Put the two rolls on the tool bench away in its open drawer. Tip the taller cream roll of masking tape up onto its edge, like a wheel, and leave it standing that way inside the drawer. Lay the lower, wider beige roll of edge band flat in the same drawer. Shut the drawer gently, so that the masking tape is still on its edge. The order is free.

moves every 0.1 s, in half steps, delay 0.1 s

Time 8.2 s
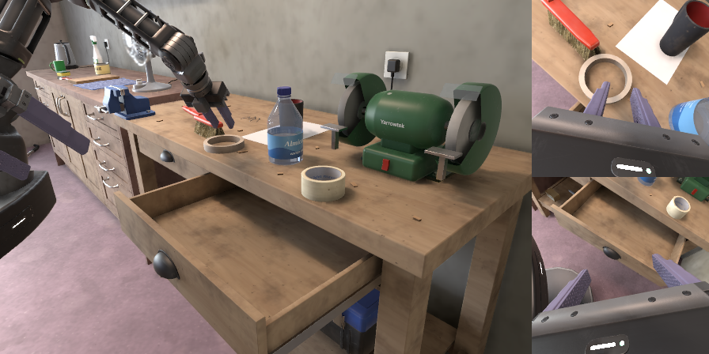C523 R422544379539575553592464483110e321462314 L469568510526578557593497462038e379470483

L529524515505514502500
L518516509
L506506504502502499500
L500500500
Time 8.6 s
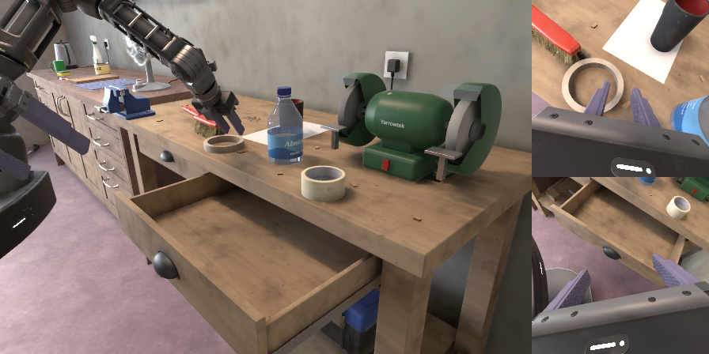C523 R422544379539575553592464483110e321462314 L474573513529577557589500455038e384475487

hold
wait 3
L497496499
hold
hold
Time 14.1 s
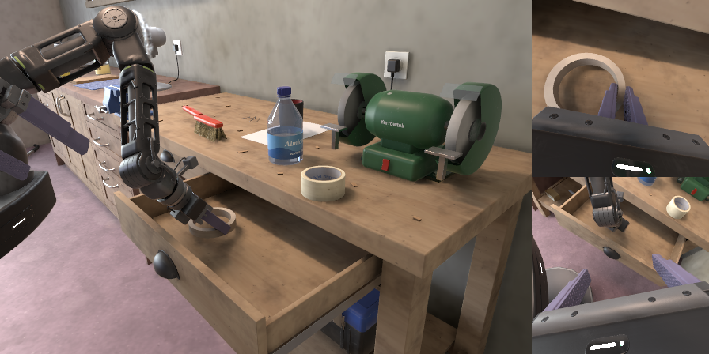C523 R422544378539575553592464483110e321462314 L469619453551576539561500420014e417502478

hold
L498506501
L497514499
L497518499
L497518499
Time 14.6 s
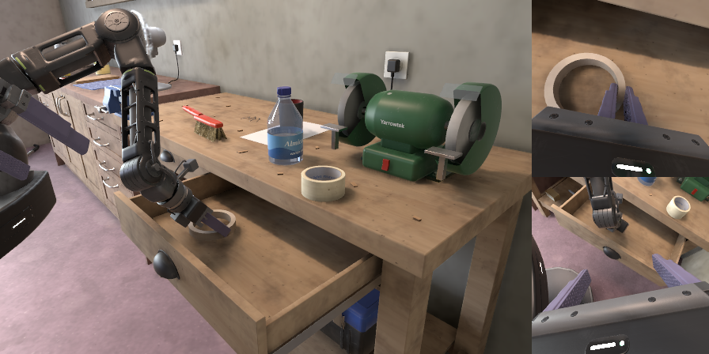C523 R422544378539575553592465483110e321462314 L469621453551576539561500421014e417504478

L497516499
L500510500500500500516
hold
hold
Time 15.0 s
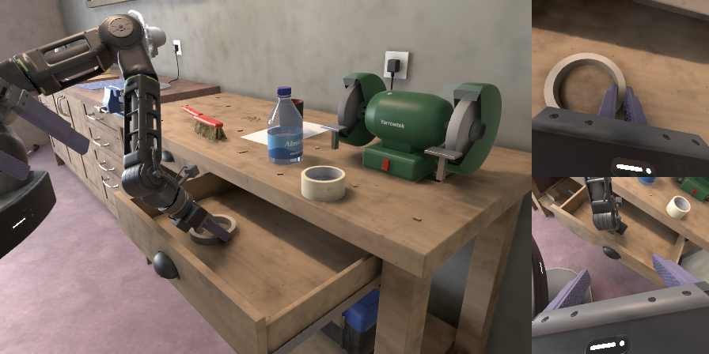C523 R422544378539575553592464483110e321462314 L469624453551577539561500421014e419507477

hold
hold
hold
hold
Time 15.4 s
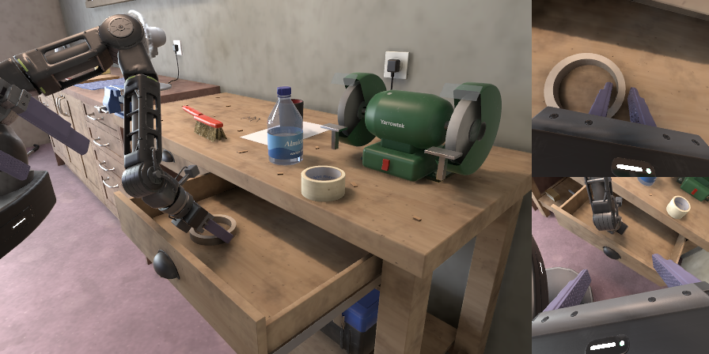C523 R422544378539575553592465483110e321462314 L469624453551576539561500420030e419507477

hold
L499486498
L503472496500500500540e490482507
L515450489500500500540
L526432481500500500540
L542420472502504499540
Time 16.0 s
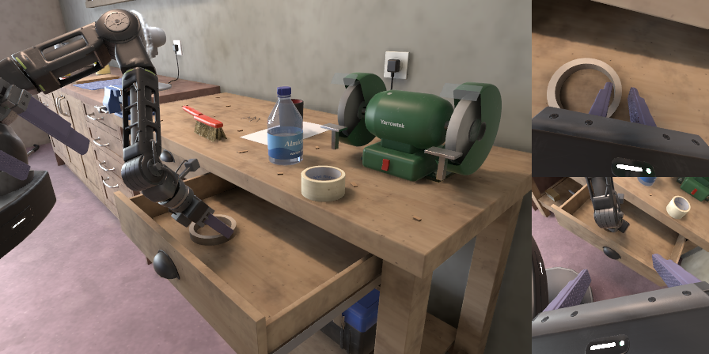C523 R422544378539575553592464483110e321462314 L471619452551577539561500420030e417503478

L552418465503506496540
L557418460504508494540e492468482
L559420461504510494540
L565424463504512494540
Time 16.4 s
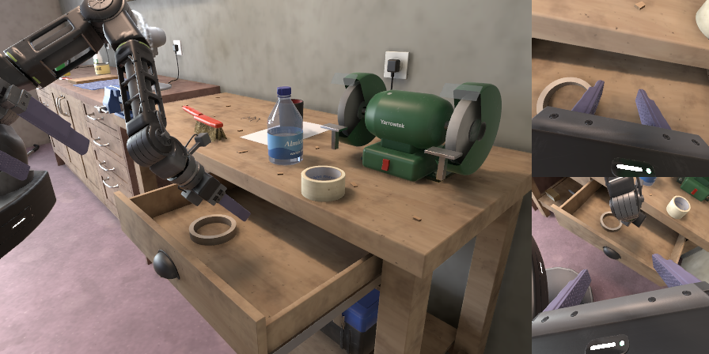C523 R422544378539575553592464483110e321462314 L482601445555575538557500418063e414493473

L568426466504512494538
L571426467503510492500
L575428472503510492500e504496485
L578434477505512491500e507502488
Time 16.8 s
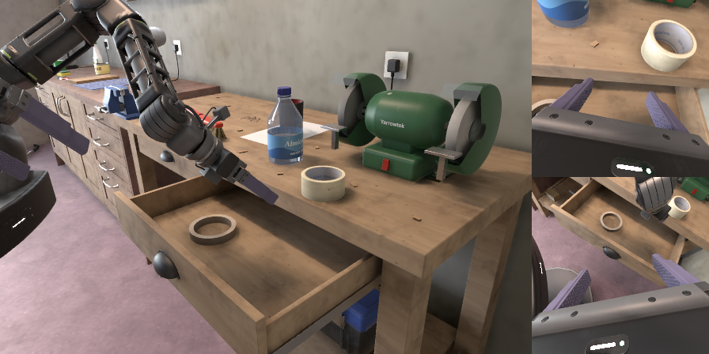C523 R422544378539575553592464483110e321462314 L495587438560572535551500414094e414488469

L577440481505512491500e509506487
L570450485504508494500
L558462493503506496500
L539476497
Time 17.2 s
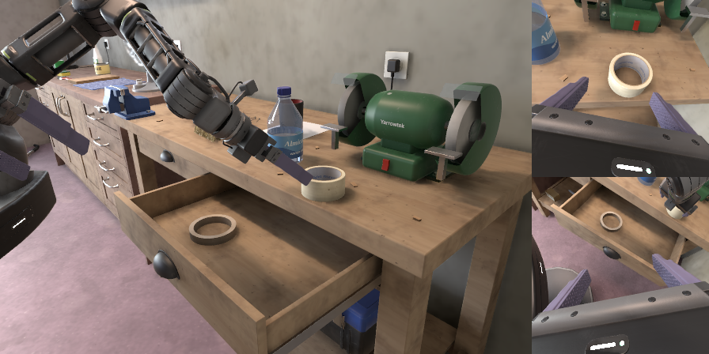C523 R422544378539575553592464483110e321462314 L514572432567567532544500410110e416490465

L521488501499502498500
L507494501
hold
L497498499
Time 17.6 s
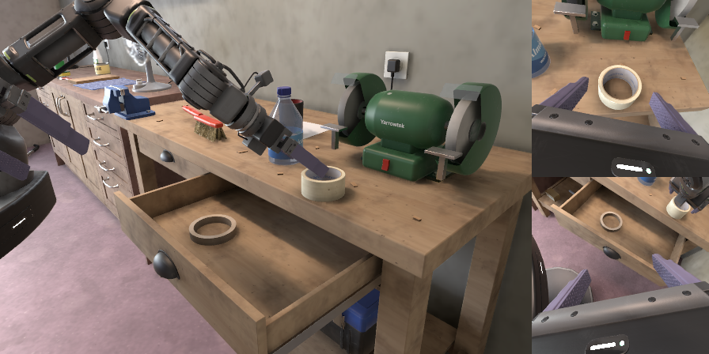C523 R422544378539575553592464483110e321462314 L520569432568567531542500409110e417491464

hold
L500500500
L506510504
L515522508
L526534512
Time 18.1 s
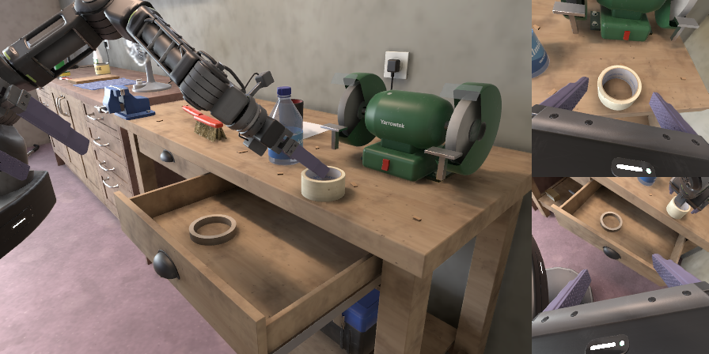C523 R422544378539575553592464483110e321462314 L521570432568566531542500409110e418491464

L532544516
L533544518
L529538515e520540500
L520528510
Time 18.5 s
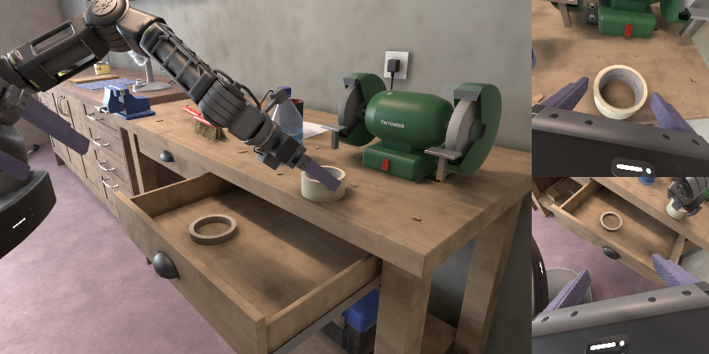C523 R422544378539575553592464483110e321462314 L528579435568567531542500409110e422498463

L512516507
hold
L498500501
L497498499500500500474
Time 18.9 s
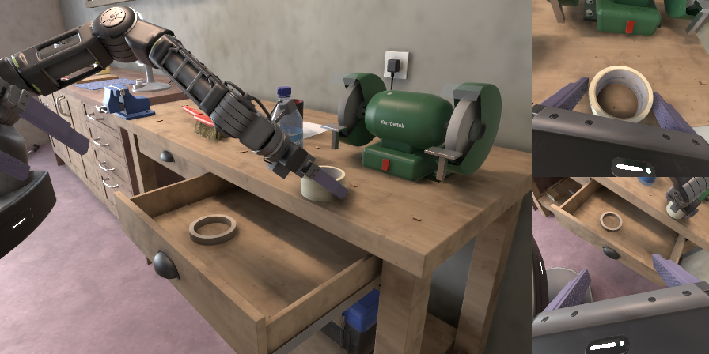C523 R422544378539575553592464483110e321462314 L531584437568566531542500409110e424503463

L498498501
hold
hold
hold
hold
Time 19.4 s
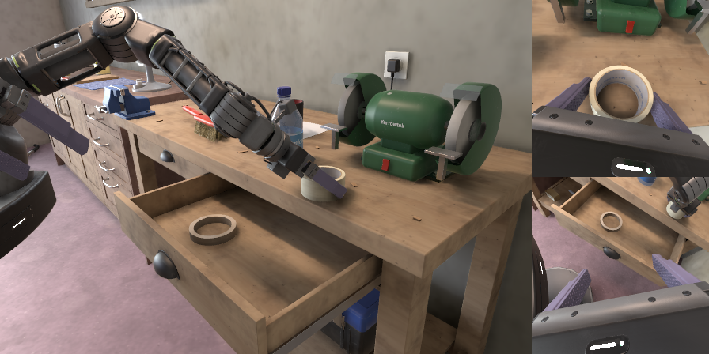C523 R422544378539575553592464483110e321462314 L531584437568567531542500409096e424503463

hold
hold
hold
L497498499500500500494
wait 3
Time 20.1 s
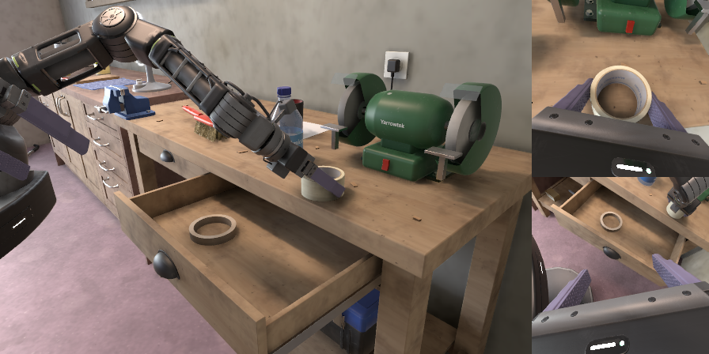C523 R422544378539575553592464483110e321462314 L531584437568567531542500409089e424503463

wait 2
L497490499496500497500
L494480496490498498500
L491470495481494498500
L487468491474492497500
L483472488470490497500
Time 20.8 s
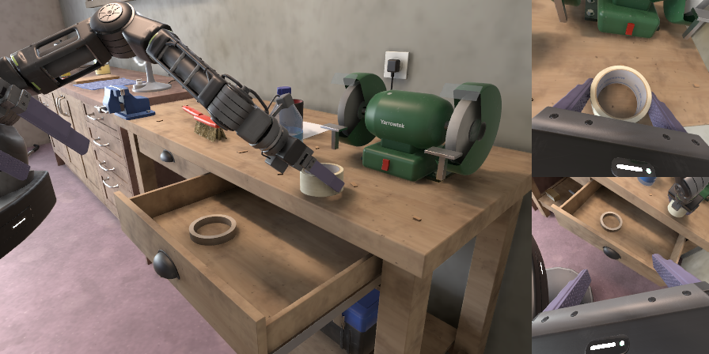C523 R422544378539575553592465483110e321462314 L530580436568568528544493410089e422500465

L480476490466490498500
L479480488465488501500
L476482487465488501500e479490532
L474484486466488503500
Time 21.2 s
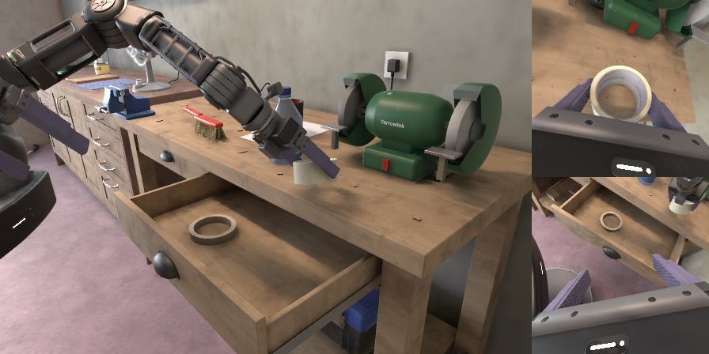C523 R422544378539575553592465483110e321462314 L526575434567572516551470419089e417495471

L472486487467486504500
L468488484467486504500
L466492485467484504500
L464498484468484506500
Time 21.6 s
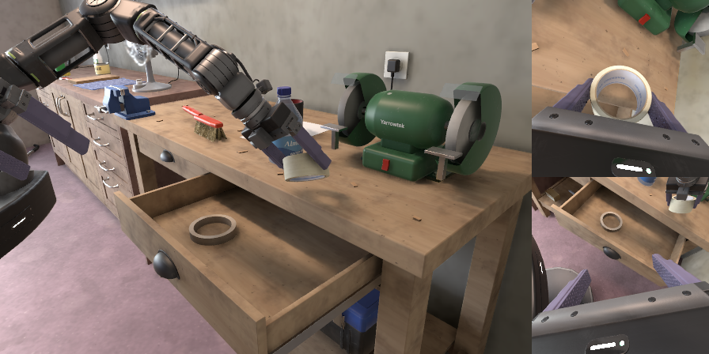C523 R422544378539575553592465483110e321462314 L521573431565576505558455433089e412493477

L463502482467484509500
L462506485469484510500e482502524
L463510482469484510500
L463516482469482510500
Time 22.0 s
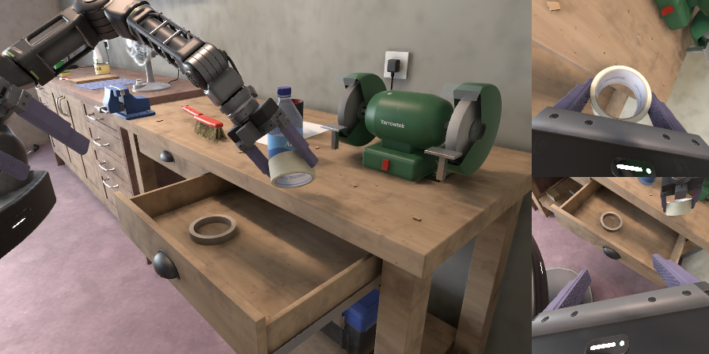C523 R422544378539575553592465483110e321462314 L512573427560580492570443456089e408491481

L465520481469482510500
L467524482470482512500
L469526481470482512500
L470530483470482512500
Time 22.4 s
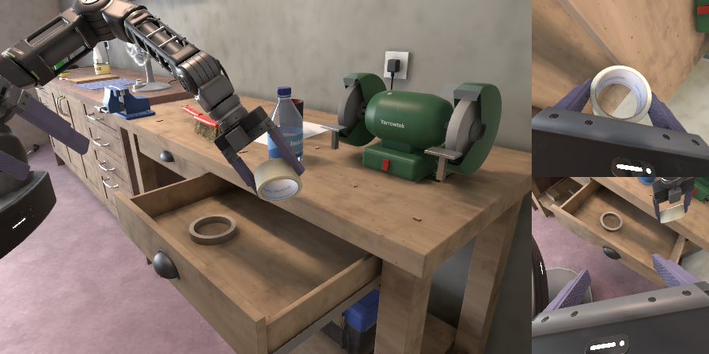C523 R422543378539575553592464483110e321463314 L506577424556581482578441477089e405492485

L470532483471482514500
L472532482471482514500e499526522
L474534483471482514500
L475536485472482515500
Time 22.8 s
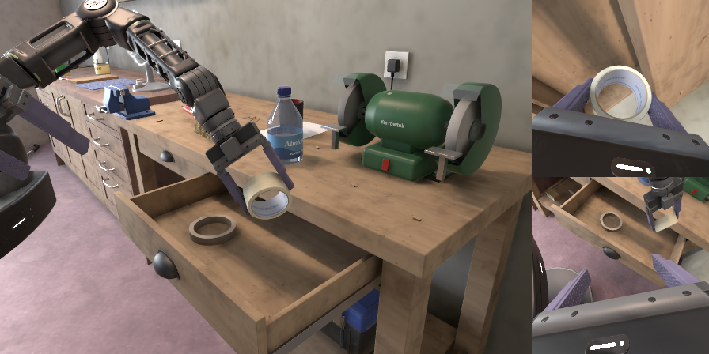C523 R422543378539575553592464483110e321462314 L499585419551581470585448505089e405496489

L477536484473482517500
L478536486473484517500
L478538486473484517500
L481540487474484519500
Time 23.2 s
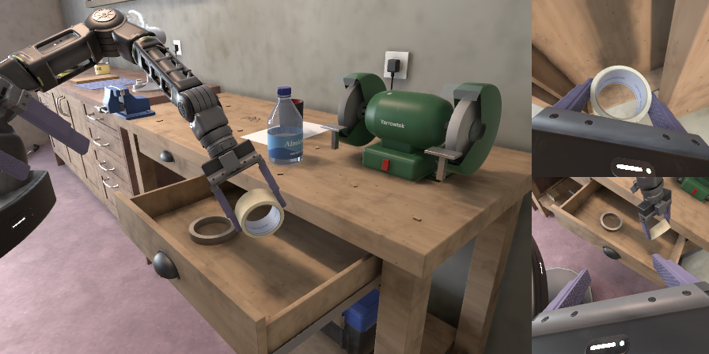C523 R422544378539575553592465483110e321462314 L494594416545580460589463527089e405503493

L483540488474484519500
L486540489474484521500
L486540489477484522500
L487542491482488517500e500560513
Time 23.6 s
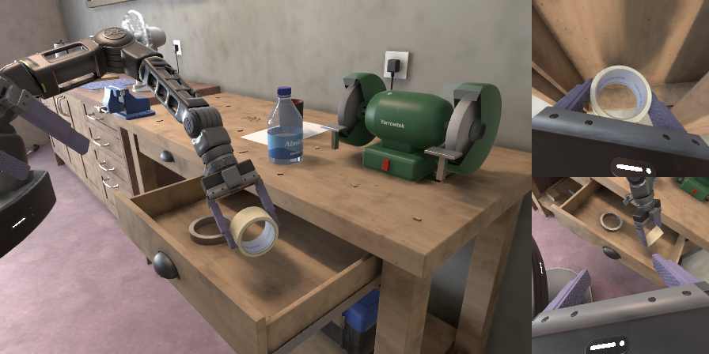C523 R422544378539575553592464483110e321462314 L491603413539577449589484543089e406514497

L490542493484490514500
L495534498491494509500
L495524498497498504500
L497512499
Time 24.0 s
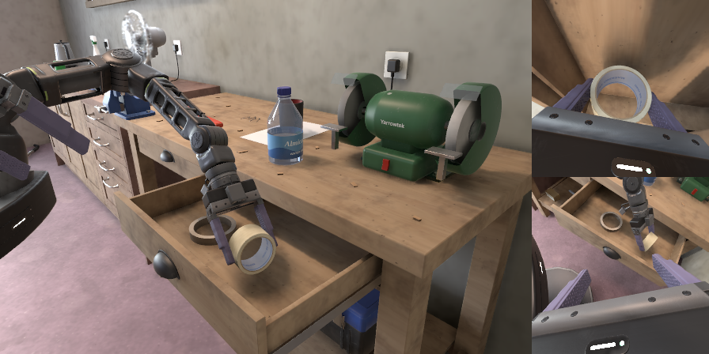C523 R422544379539575553592464483110e321462314 L489612412534575443586500551089e406526499

hold
hold
hold
L497504499
L497512499
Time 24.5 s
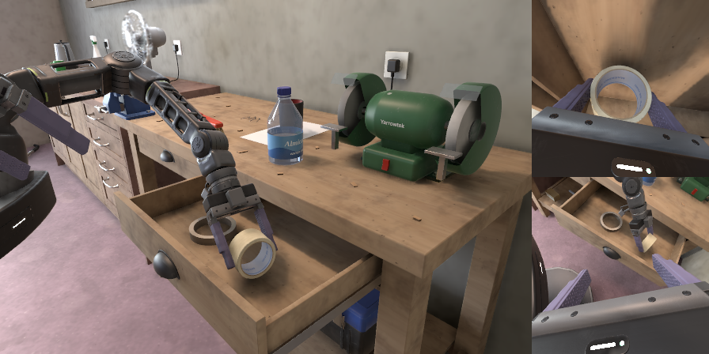C523 R422544378539575553592465483110e321462314 L489614412534575443586500551089e407527499

L497518499
L498520501
L498516501
L500508500500500500521
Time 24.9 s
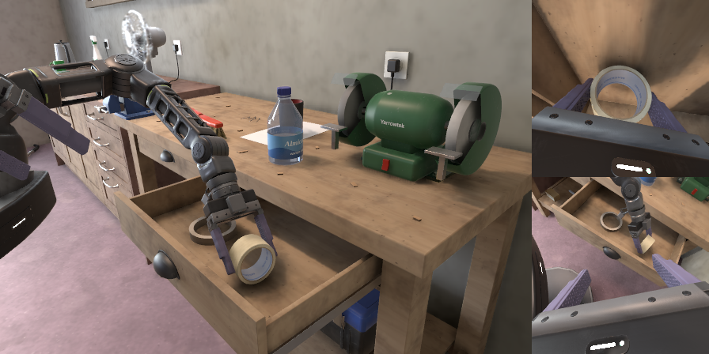C523 R422544378539575553592465483110e321462314 L489618412534575443586500551089e407529498

hold
L497502499
hold
hold
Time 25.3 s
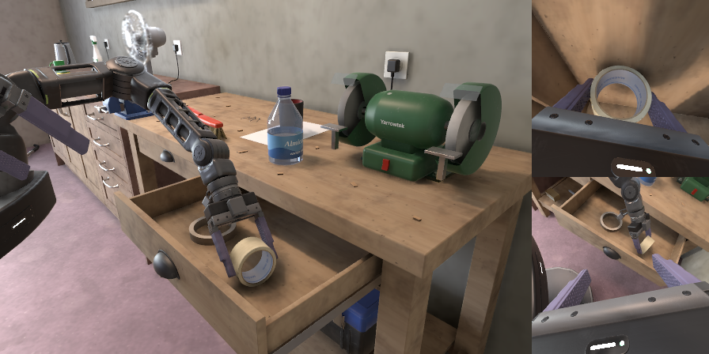C523 R422544378539575553592464483110e321462314 L489619412534575443586500551090e407530498

hold
hold
hold
hold
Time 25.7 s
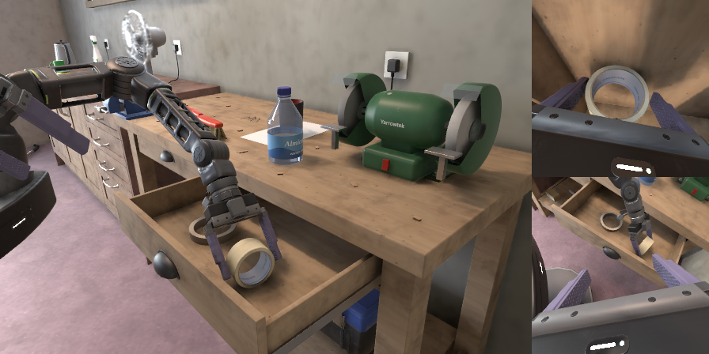C523 R422544378539575553592465483110e321462314 L489620412534575443586500551110e408530498

hold
hold
hold
L496484502
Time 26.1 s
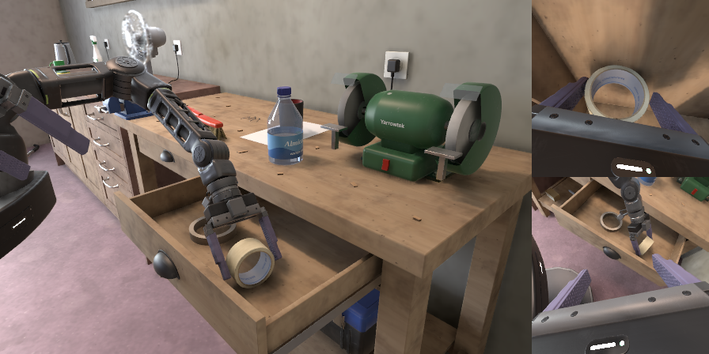C523 R422544378539575553592465483110e321462314 L489620412534575443586500551110e408530498

L494468505503502496500
L487446506508508494500
L477428502515514489460
L468420497519518484460e480420500
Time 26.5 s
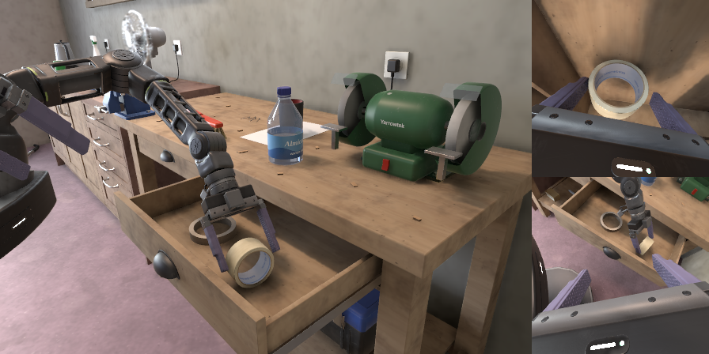C523 R422544379539575553592465483110e321462314 L488613413534576444587497549110e406524499

L459420488521520484460
L450428479521520484460
L441436468521520484460
L431452457521520484460
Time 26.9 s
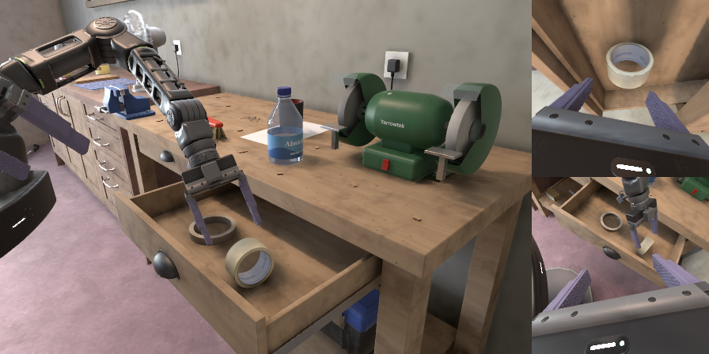C523 R422544379539575553592465483110e321462314 L481598412536579451591481536095e401504497

L427470448522522485460e489422452
L426492442522522485460e504454456
L430512440522520485460e524490467
L437534441521518484460
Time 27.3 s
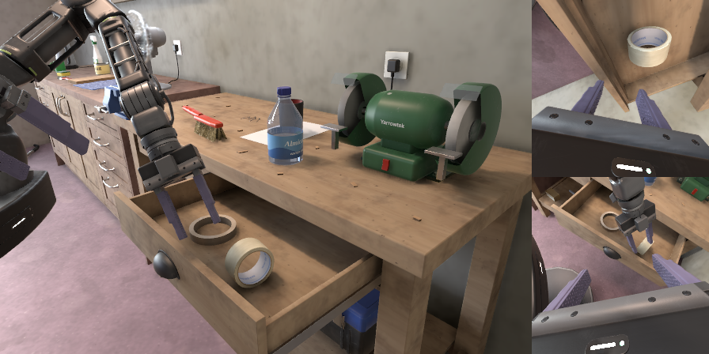C523 R422544378539575553592465483110e321462314 L464590400539582459592463514055e399487487

L446552446521518484460
L463570460521520484463
L480582476519520484500
L495580494514514487500
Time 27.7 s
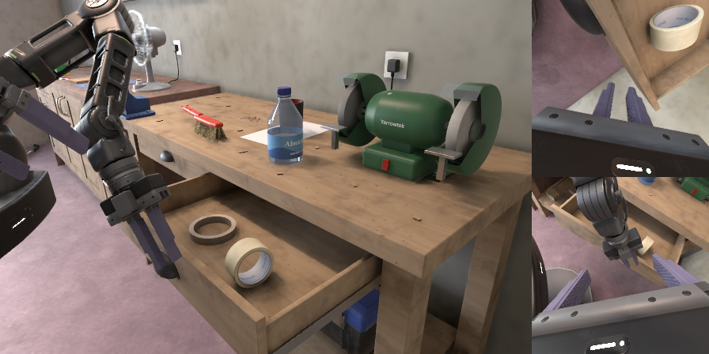C523 R422543378539575553592464483110e321462314 L453601389544583466587451494019e412497481

L505568506509510491500
L507548510506506495500
L506528508
L502512504
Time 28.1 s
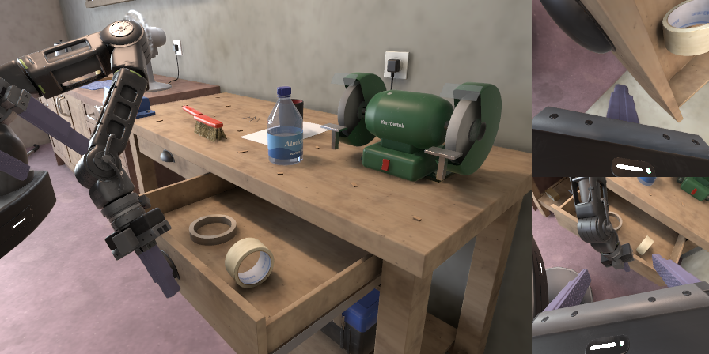C523 R422544378539575553592464483110e321462314 L453616389547582469582446483000e420510478

hold
hold
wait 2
L502498504
L508498507
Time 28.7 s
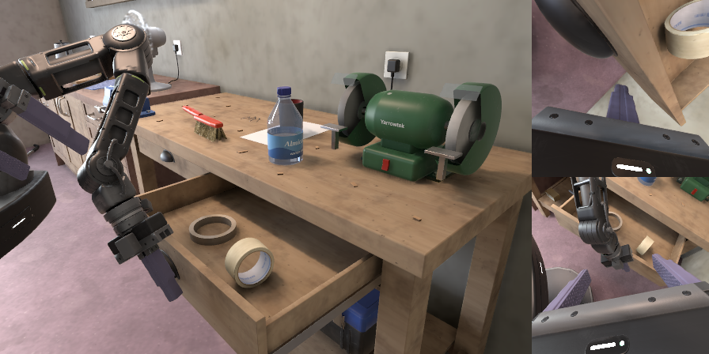C523 R422544378539575553592465483110e321462314 L453618390548582469582446483000e420512478

L512498512
L516498515
L517498517
L520498519502500499500
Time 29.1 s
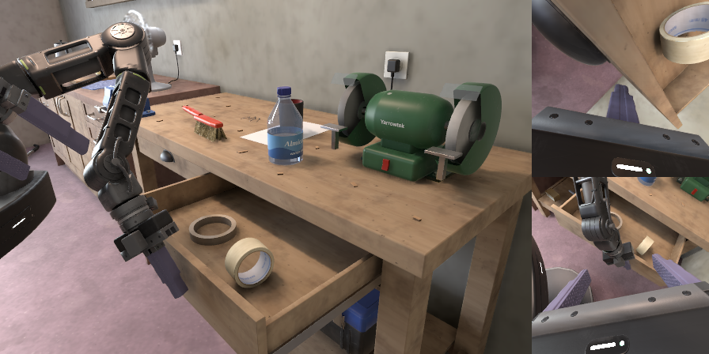C523 R422544378539575553592464483110e321462314 L456618392548582469582446483000e419510480

L525498521505500497500
L540498534511498495500
L554498545517498490500
L559498550525498486500
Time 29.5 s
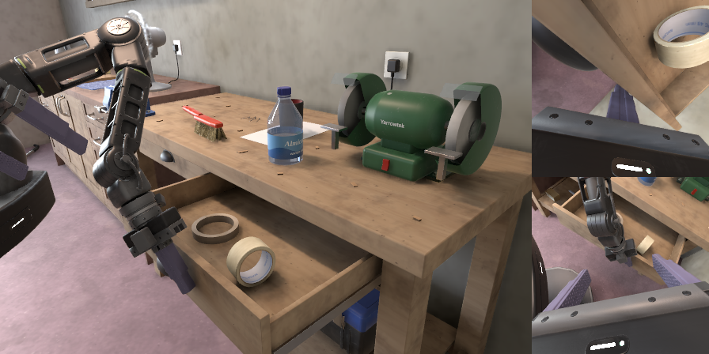C523 R421543378539575553592464483110e321462314 L460618395547583471582447480000e418508479

L562498553528498485500
L564496552532498483500
L566496555533498480500e514502474
L566494555531498481500e513506476
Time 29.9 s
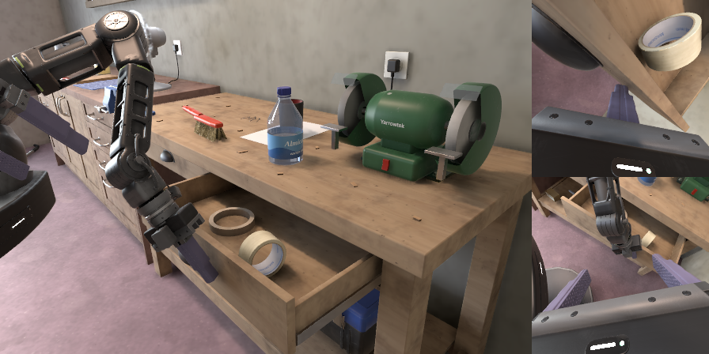C523 R422543378539575553592464483110e321462314 L471618404554583486577445469000e420505474

L566492555532498483500e514506474
L567492555534498482500
L567490553533498480500
L564490552531500481500
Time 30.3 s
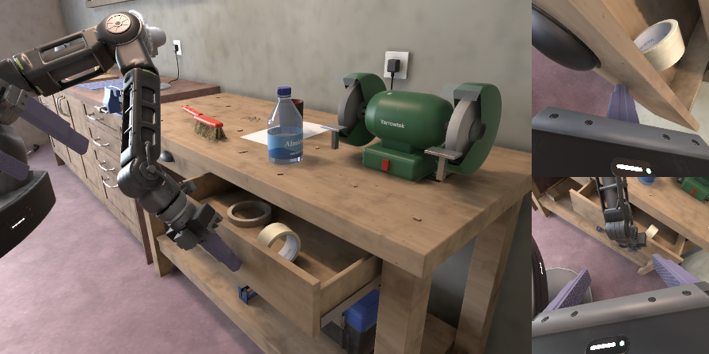C523 R422543378539575553592464483110e321462314 L482619414562578504572445456000e423506469

L564488552531500481500
L567488553533500480500
L567488553533500480500
L566486551531500481500
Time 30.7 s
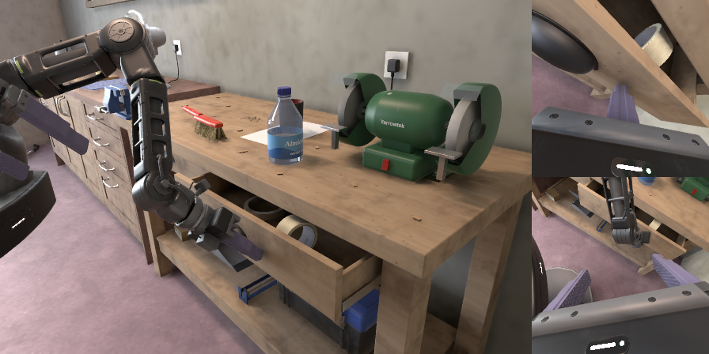C523 R422543378539575553592464483110e321462314 L494619424570568520565449444000e426509462

L565486549529500482500
L562486548525500484500
L557490546519500489500e506524495
L552492544512500492500
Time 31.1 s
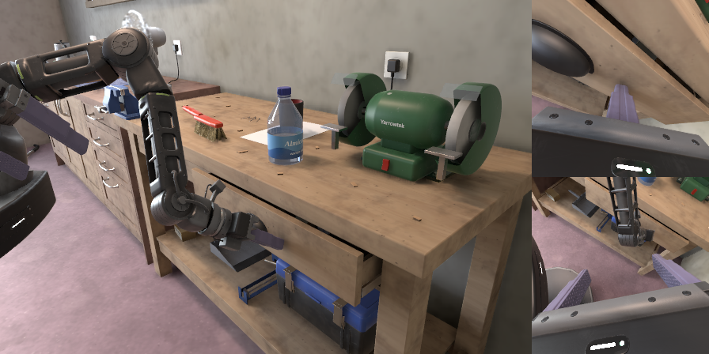C523 R422543378539575553592464483110e321462314 L505619433577555532560455434000e429514457

L545492539
L538492533
L533492529
L529492524
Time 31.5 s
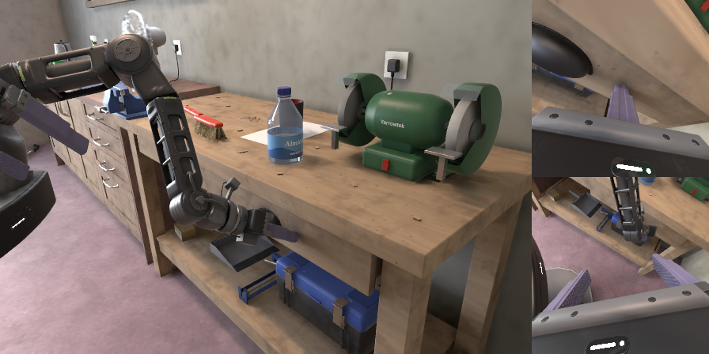C523 R422543378539575553592464483110e321462314 L513619440578552535559457432000e429517458

L523492520
L518492516
L512494512
L508496507
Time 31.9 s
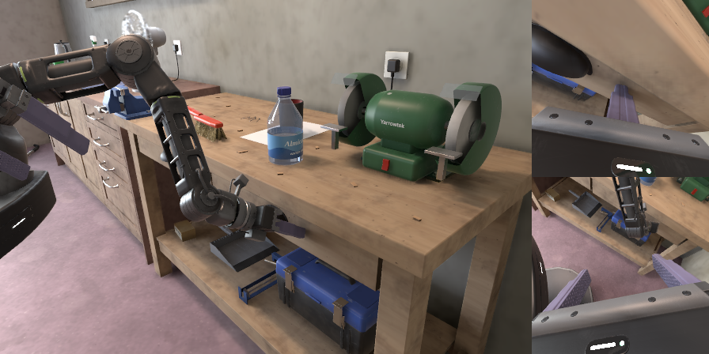C523 R422544378539575553592465483110e321462314 L518618443578551535559457432000e429517459

L504498505
L505498506
hold
hold
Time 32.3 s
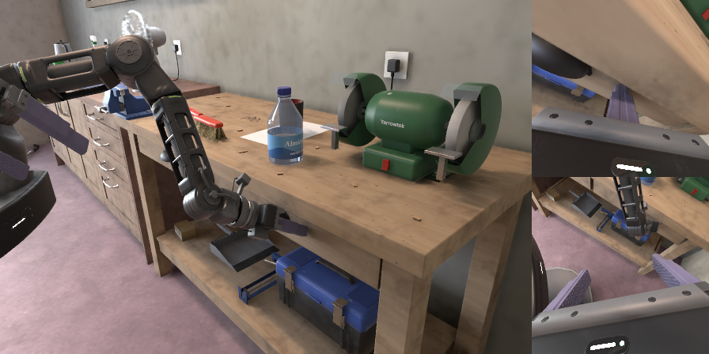C523 R421544378539575553592464483110e321462314 L519618444579551535559457431000e429517459

L498494501502500499540
L489492496502500499540
L474488486499500498540
L460484477499500498540
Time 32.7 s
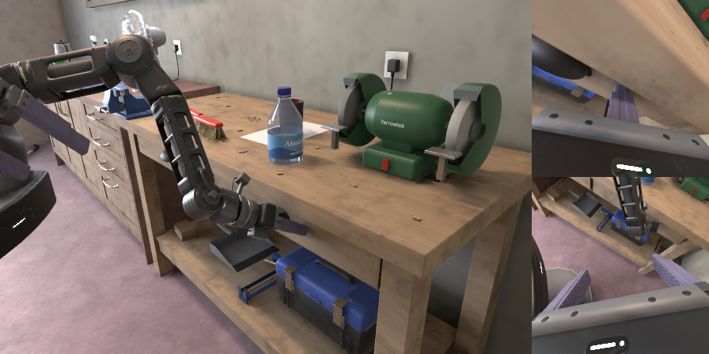C523 R422544378539575553592465483110e321462314 L518617444579551535559457431000e429517459

L456482472500500500540
L455482470500500500540
L456482472500500500540e498470472
L458486476500500500540e499468461
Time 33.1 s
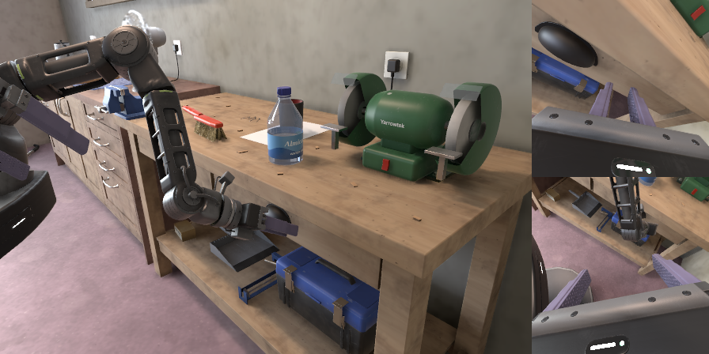C523 R422544378539575553592464483110e321462314 L509614438579550535558456431033e428512458

L464486479500498500540e498472463
L469488481500498500540e497476466
L475490485502500499540e497480470
L482492491502500499540e497486475
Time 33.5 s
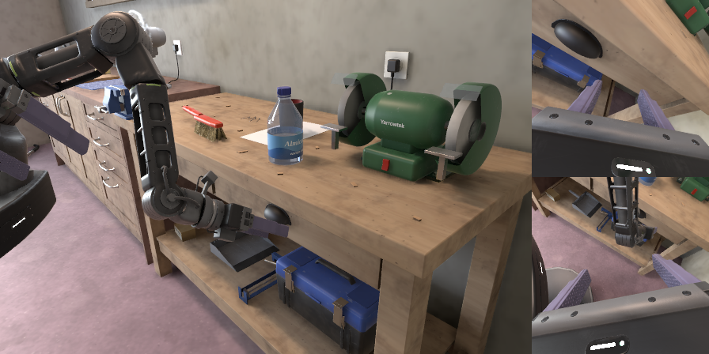C523 R422544378539575553592465483110e321462314 L502611434579550535558456432065e428505450

L488494493e497488479
L491496495e498490486
Le498494492
hold
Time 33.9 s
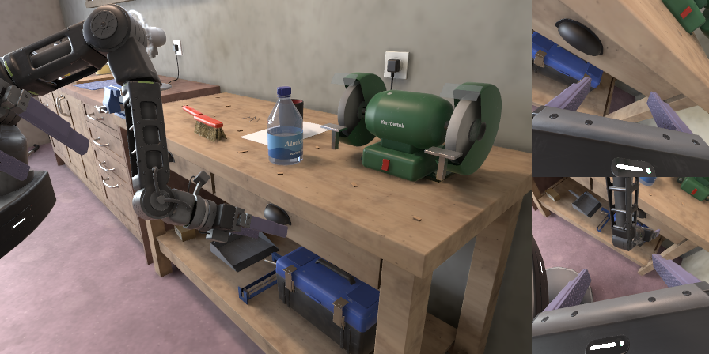C523 R422543378539575553592464483110e321462314 L499610431579550535558457431105e427503446

hold
hold
hold
hold
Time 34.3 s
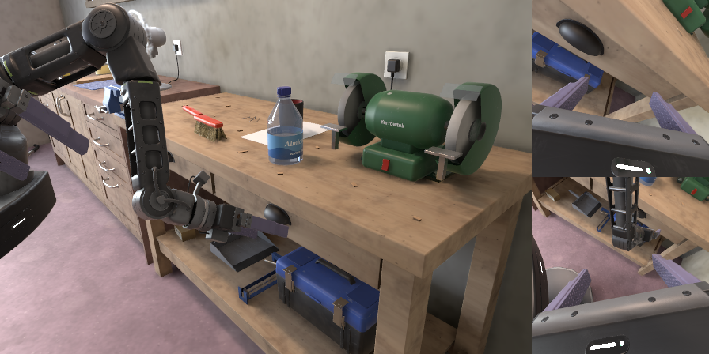C523 R422544378539575553592464483110e321462314 L498610432579550535558457431109e427503446

hold
hold
hold
hold
